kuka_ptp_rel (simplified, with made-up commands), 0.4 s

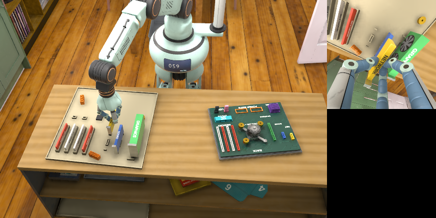R joints 20 51 54 1 71 -108, 622 -231 164, 1 0 -100, 5 100 0, 5, tips 0 -14 145, 4 7 144, -5 7 143. Torso joints 320. Base. Camera 1474 85 1176, -67 -9 -74, -8 100 -4

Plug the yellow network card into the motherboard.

PTP_REL {A1 -7.71, A2 -7.75, A3 12.89, A4 -0.49, A5 -5.51, A6 5.76}
GRIP(50.1)
